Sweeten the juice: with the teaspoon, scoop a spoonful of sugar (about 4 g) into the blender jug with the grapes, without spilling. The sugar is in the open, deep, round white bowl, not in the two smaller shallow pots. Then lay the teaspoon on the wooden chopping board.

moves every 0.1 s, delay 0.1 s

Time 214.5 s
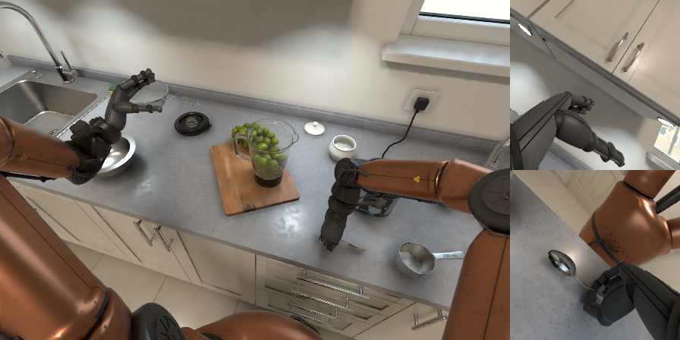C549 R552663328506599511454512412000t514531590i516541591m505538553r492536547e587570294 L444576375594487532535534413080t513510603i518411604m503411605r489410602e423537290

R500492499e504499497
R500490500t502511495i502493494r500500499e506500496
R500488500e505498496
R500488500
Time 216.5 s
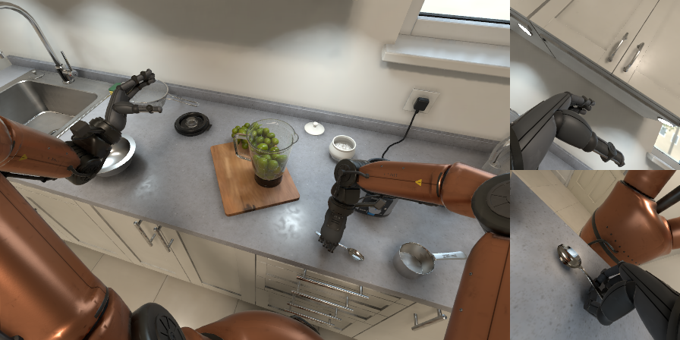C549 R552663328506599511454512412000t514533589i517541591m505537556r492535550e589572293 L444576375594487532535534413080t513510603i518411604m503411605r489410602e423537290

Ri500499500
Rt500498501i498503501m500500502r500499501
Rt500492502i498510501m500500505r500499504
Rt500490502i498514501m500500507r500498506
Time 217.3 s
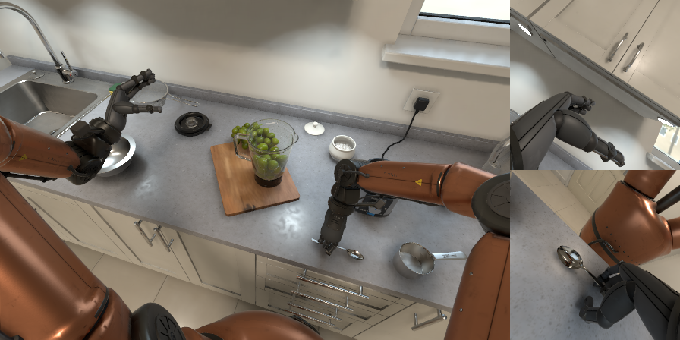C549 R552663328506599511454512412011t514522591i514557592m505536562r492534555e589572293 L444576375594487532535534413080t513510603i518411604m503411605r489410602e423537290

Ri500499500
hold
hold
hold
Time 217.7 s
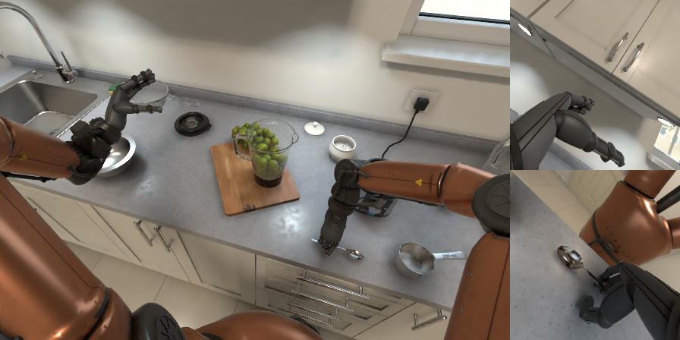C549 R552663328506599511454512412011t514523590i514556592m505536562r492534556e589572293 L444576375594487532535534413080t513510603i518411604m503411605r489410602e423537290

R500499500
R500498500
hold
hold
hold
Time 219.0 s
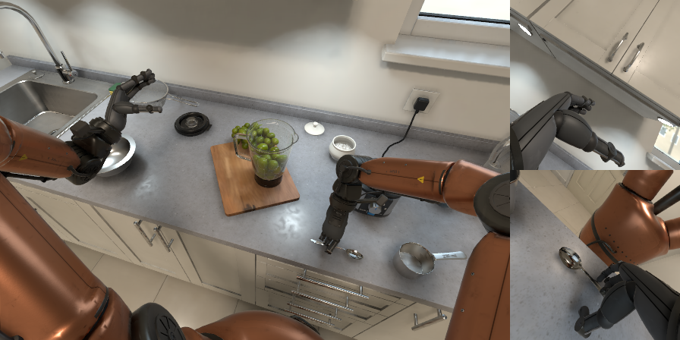C549 R553661329506599511454512412033t513508592i512571593m505536562r492534556e589571293 L444576375594487532535534413080t513510603i518411604m503411605r489410602e423537290

R501498501
R500498501
hold
hold
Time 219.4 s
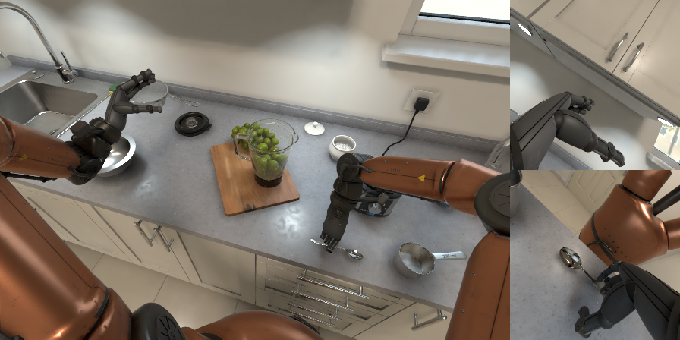C549 R553660330506599511454512412033t513508592i512571593m505536562r492534556e589571293 L444576375594487532535534413080t513510603i518411604m503411605r489410602e423537290

hold
R499500498500499500500t501511498i502488498
R498500497t501512498
R497499495500498500500
R496499494500497500500t501509499i500495500
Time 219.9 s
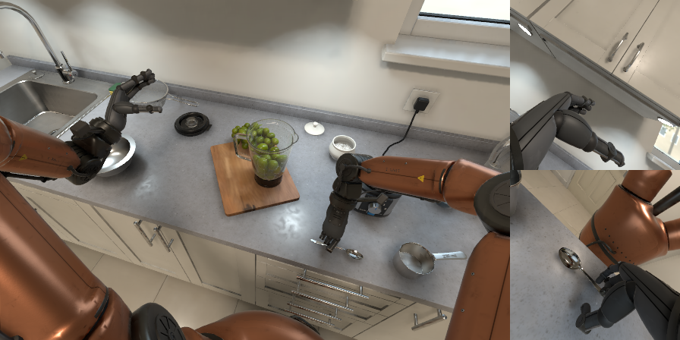C549 R553660329506599511455512412026t513512592i513565592m505536562r492534556e589570293 L444576375594487532535534413080t513510603i518411604m503411605r489410602e423537290

R496500493500497500500i500495500
R495500493500497500500t499497500i500498500
R495500494500497500500t500502498i502491496m500500498r500500498
R496500494500497500500t501500500i500499500m500501500r500501500
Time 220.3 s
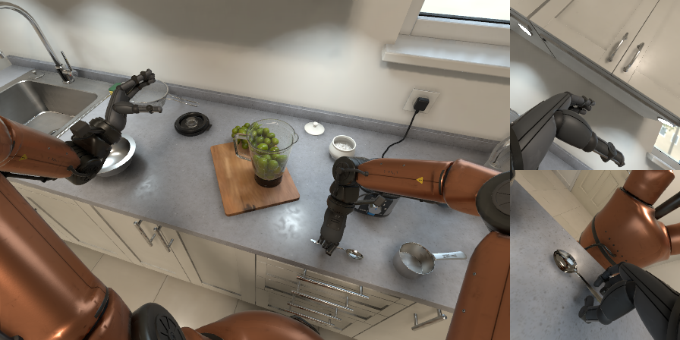C549 R551660326505599511459512410011t514523590i514556591m505536562r492534556e589569293 L444576375594487532535534413080t513510603i518411604m503411605r489410602e423537290

R497502495t501502500r500500501
R498505497500499500500t500502500i500499501m500500501r500500501
R500505499t500508497i501492497m500500498r500500498
R500504500t500501500i500501500m500499500r500500499
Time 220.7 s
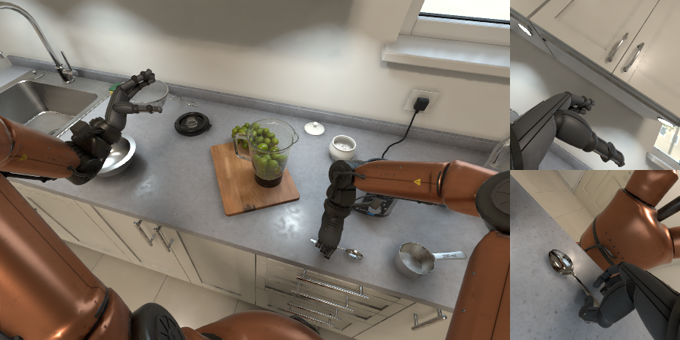C549 R549661325505599511462512408010t515523590i515554591m505537562r492534556e588569293 L444576375594487532535534413080t513510603i518411604m503411605r489410602e423537290

Rm500500501r500500501
Rr500500501
Rr500500501
hold
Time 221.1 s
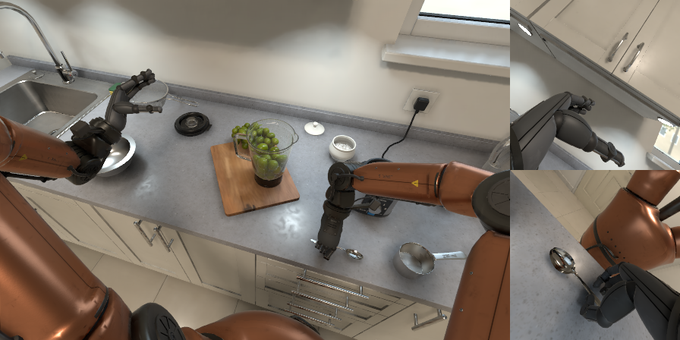C549 R549662325505599511462512408008t515525590i515555591m506536562r492534556e588570293 L444576375594487532535534413080t513510603i518411604m503411605r489410602e423537290

hold
R500501499
R500503499
R500504500
R500504500
R500504500
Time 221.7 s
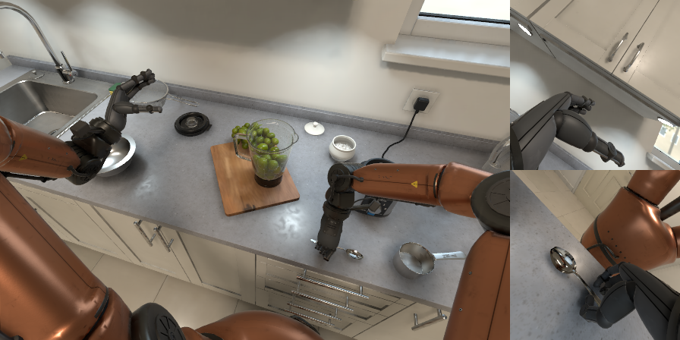C549 R549663324505599511462512408009t515524590i515555591m506537563r492534556e588571294 L444576375594487532535534413080t513510603i518411604m503411605r489410602e423537290

R500499500i500500501
hold
hold
hold
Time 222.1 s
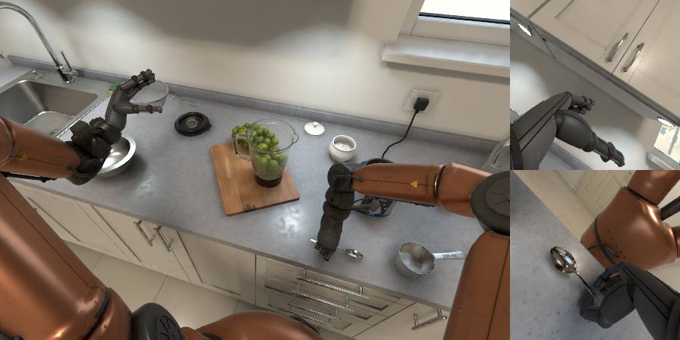C549 R549663324505599511462512408009t515524590i515555591m506537563r492534556e588571294 L444576375594487532535534413080t513510603i518411604m503411605r489410602e423537290

hold
hold
Rt500505500i500495500
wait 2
Ri501495500
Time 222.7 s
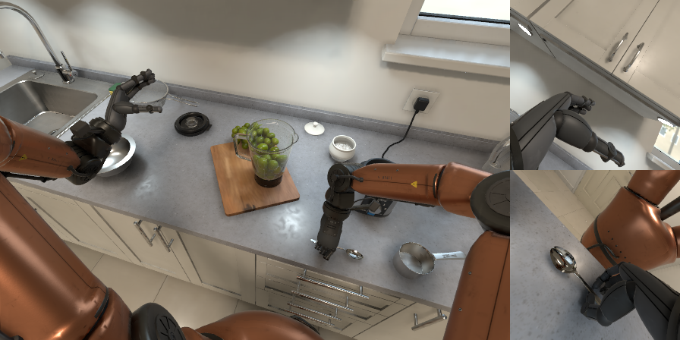C549 R549663324505599511462512408003t515528590i515551592m506537563r492534556e588571294 L444576375594487532535534413080t513510603i518411604m503411605r489410602e423537290

Ri501495500
Rt500499500
Rt500496500i500495500
R501500500t500499500i500499500
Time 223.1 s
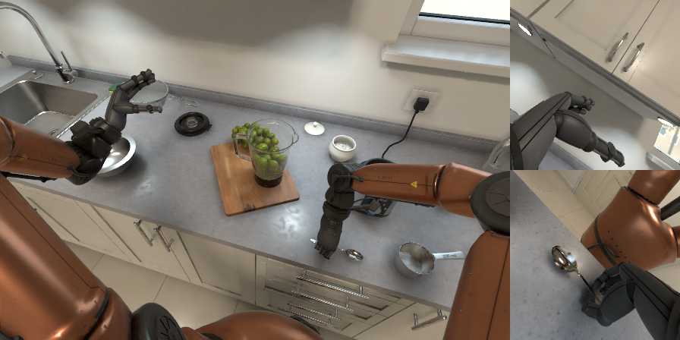C549 R549663324505599511462512408001t515528590i516546592m506537563r492534556e588571294 L444576375594487532535534413080t513510603i518411604m503411605r489410602e423537290

R501501500t500503499i500498499m500500498r500500499
Rt501507498i501497497m500500497r500500497
R500501500
Ri501496498m500500497
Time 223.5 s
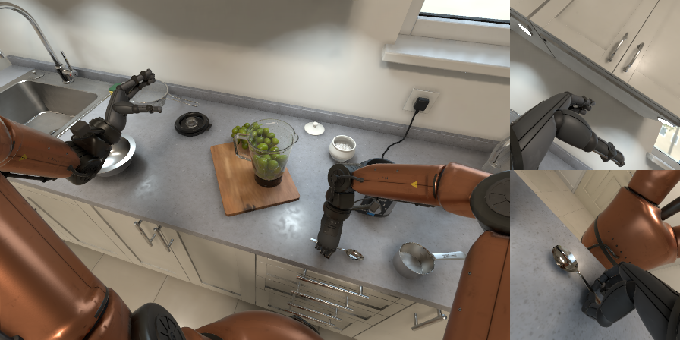C549 R550664325505599511462512408000t515529590i516545591m506537561r492534554e588571294 L444576375594487532535534413080t513510603i518411604m503411605r489410602e423537290

Rt500504499m500500497r500500498
Rr500500498
Rm500500497r500500498
Rr500500498
hold
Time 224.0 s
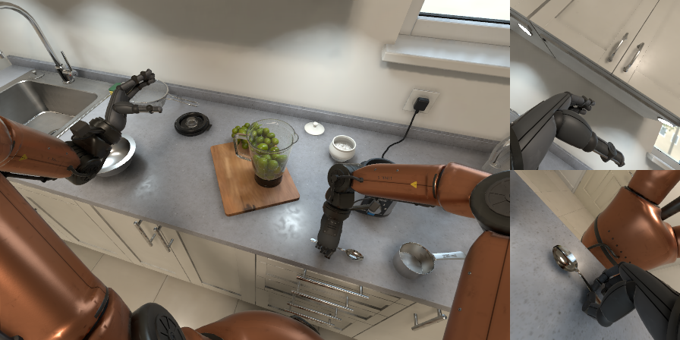C549 R550664325505599511462512408000t515529590i516544591m506537557r492534551e588571294 L444576375594487532535534413080t513510603i518411604m503411605r489410602e423537290

R500501499m500500498r500500498
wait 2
Rm500501498r500501498
R500500500
hold
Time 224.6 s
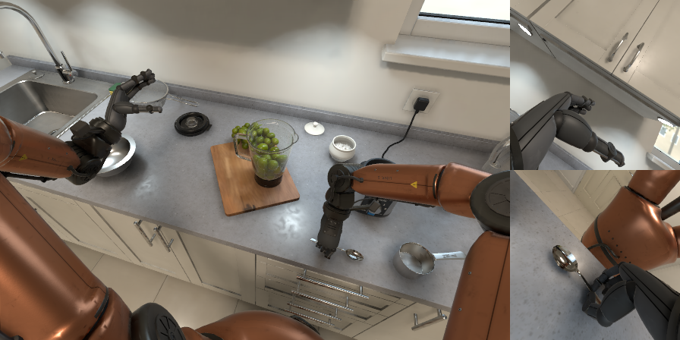C549 R550664324505599511462512408000t515529590i516544591m506537554r492534548e588571294 L444576375594487532535534413080t513510603i518411604m503411605r489410602e423537290

hold
Rr500501500
Rt501507497i501494497m500500501
Rt501511495i501491495
hold
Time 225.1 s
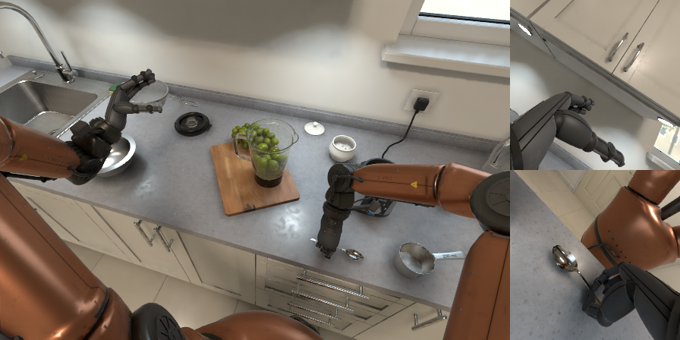C549 R549664325505599511462512408000t515530590i517544591m506538553r492536547e588571294 L444576375594487532535534413080t513510603i518411604m503411605r489410602e423537290

Rt502511495i501490495
Ri501490494m500500499
Rt502508497i501492496
Rt501505498i501496497m500499500
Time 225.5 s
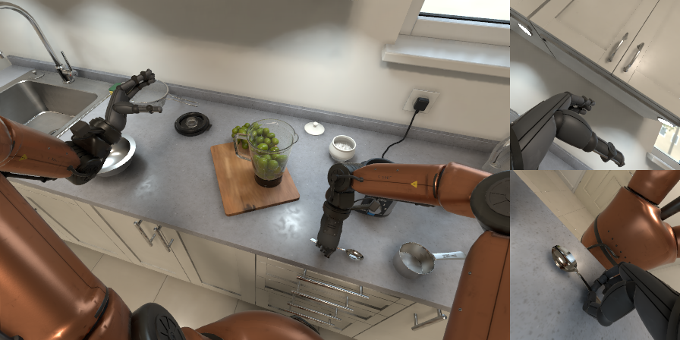C549 R549663325505599511462512408000t515531589i516543591m506538553r492536547e588571294 L444576375594487532535534413080t513510603i518411604m503411605r489410602e423537290

Rt501503499i500498499m500499502r500499502
Rm500499504r500499503
R500500500
R500499500m500500503r500500502
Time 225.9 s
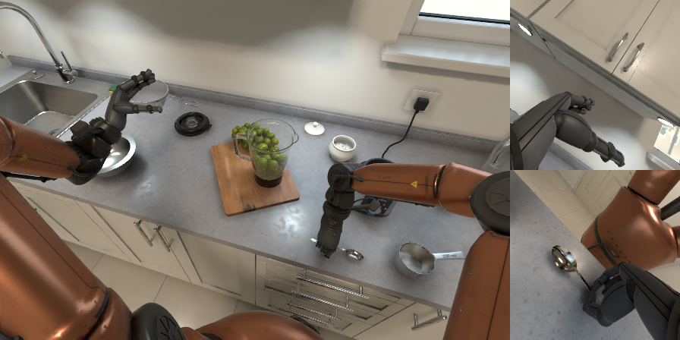C549 R549663325505599511462512408000t514530589i516544591m506537555r492535549e588571294 L444576375594487532535534413080t513510603i518411604m503411605r489410602e423537290

R500498500
R500496500r500500501
R500495499i501497498
R500494499
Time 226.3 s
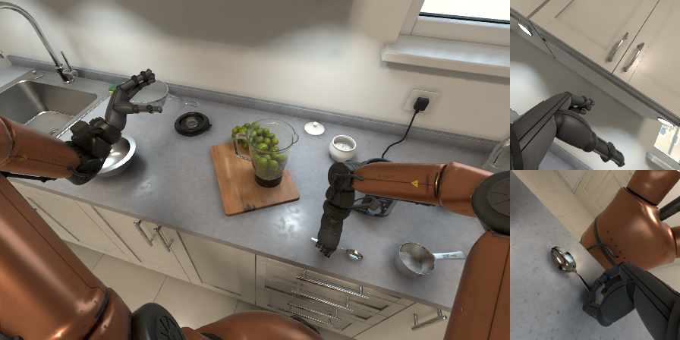C549 R549662325505599511462512408000t515530590i516544591m506537557r492535551e588570293 L444576375594487532535534413080t513510603i518411604m503411605r489410602e423537290

R500492500
R500489500
R500488500
R500488500
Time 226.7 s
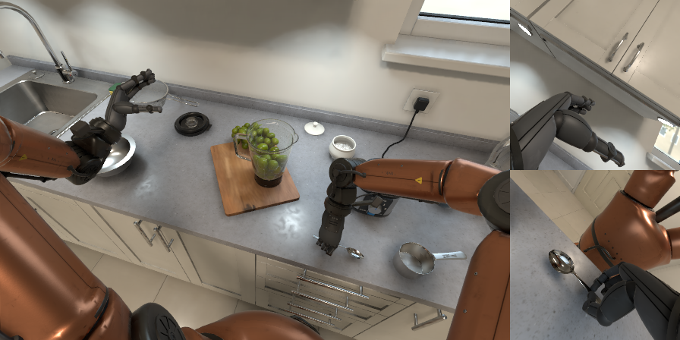C549 R549659325505599511462512408000t515530590i516544591m506537558r492535551e588568292 L444576375594487532535534413080t513510603i518411604m503411605r489410602e423537290

R500489500
R500493499
hold
hold
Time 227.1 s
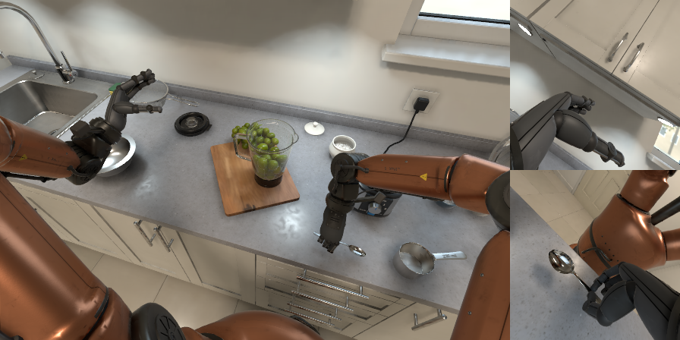C549 R549655324505599511462512408000t515530590i516544591m506537558r492535551e588565291 L444576375594487532535534413080t513510603i518411604m503411605r489410602e423537290

hold
R500503500
R500506500
R500511500
R500515500
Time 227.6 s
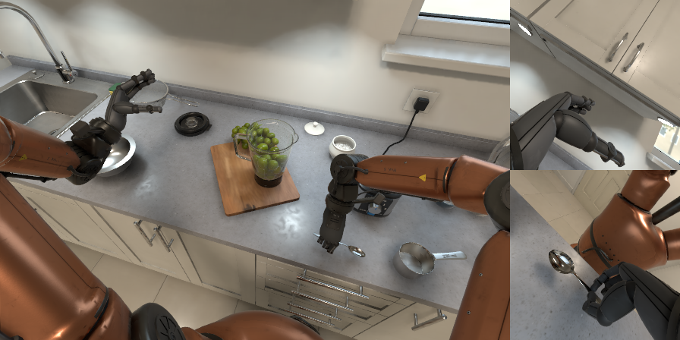C549 R549656325505599511462512408000t515530590i516544591m506537558r492535551e588566292 L444576375594487532535534413080t513510603i518411604m503411605r489410602e423537290

R500514500
R500512500
R500508499
R500504499
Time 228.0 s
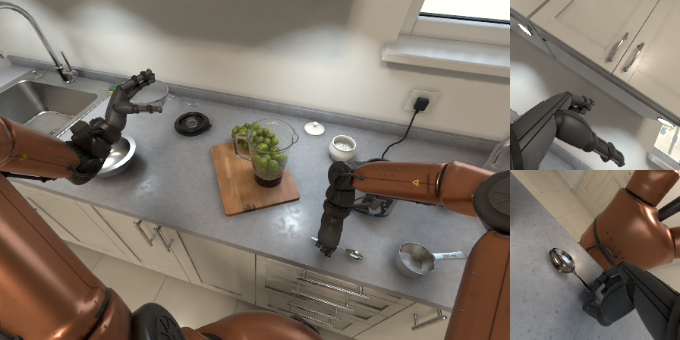C549 R549662325505599511462512408000t515530590i516544591m506537558r492535551e588570293 L444576375594487532535534413080t513510603i518411604m503411605r489410602e423537290

hold
R500501500
hold
hold
R500500500
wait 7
Rt501503499i500498499
Rt500501500i500499500
Rt500499500i500501500
R500499500t500496500i500504500
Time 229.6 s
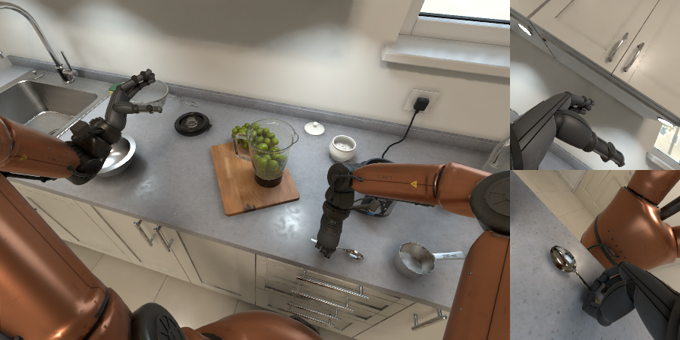C549 R549663325505599511462512408000t515530590i516544591m506537558r492535551e588570294 L444576375594487532535534413080t513510603i518411604m503411605r489410602e423537290

Rt500494501i500507500
R501499499t499491501i498511500m500500502r500499502
R502500499t499495501i498508501m500500504r500499503
R502501499t500498500r500499503
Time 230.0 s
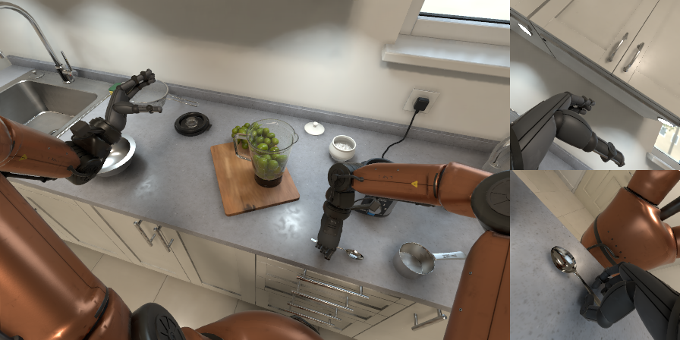C549 R550663324505599511462512408009t515523591i516553591m506537558r492534552e588570293 L444576375594487532535534413080t513510603i518411604m503411605r489410602e423537290

R501502499t500501500r500500503
Rm500500501
Rr500500501
R501501500
hold
Ri500501501m500500501
Rt500505500i500496501
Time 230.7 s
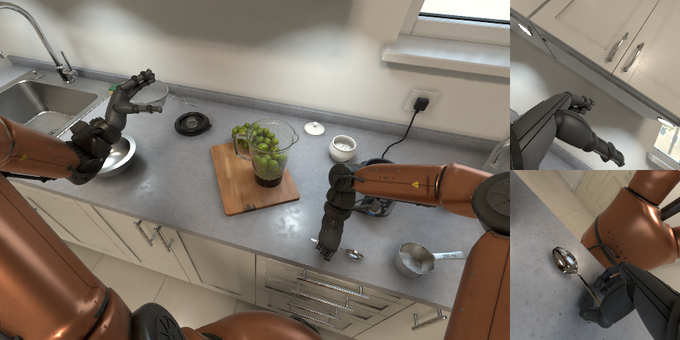C549 R550663324505599511462512408010t514523591i515555591m506537562r492534555e589571293 L444576375594487532535534413080t513510603i518411604m503411605r489410602e423537290

hold
Ri501495500
Ri501495500
Rt500501500i501495500
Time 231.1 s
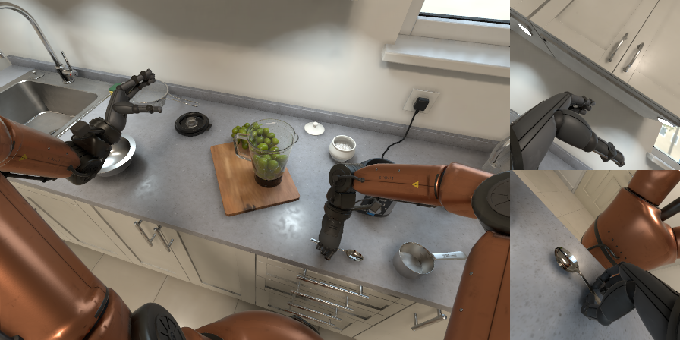C549 R550663324505599511462512408003t515528591i515551592m506537562r492534555e589571293 L444576375594487532535534413080t513510603i518411604m503411605r489410602e423537290

Rt500501500i500495501
Rt500496500i500496501
Ri500498500
Rt500503499i500499499m500500499
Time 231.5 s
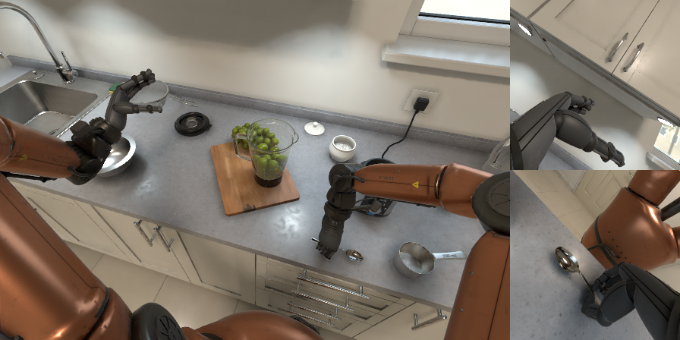C549 R550663324505599511462512408002t514527591i516545592m506537562r492534555e589571294 L444576375594487532535534413080t513510603i518411604m503411605r489410602e423537290

Rt501507497i501497497m500500497r500500498
hold
Ri501497498m500500497r500500497
Rt500504499m500500497
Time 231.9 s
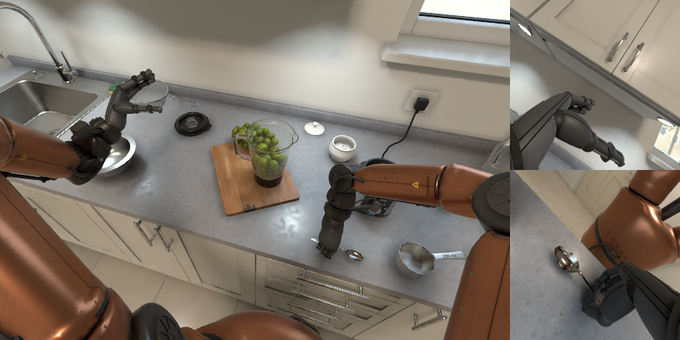C549 R550664324505599511462512408000t515529590i516545590m506537560r492534554e589571293 L444576375594487532535534413080t513510603i518411604m503411605r489410602e423537290

Ri500496499r500500498
R500501499m500500497r500500498
Rr500500498
R500501500
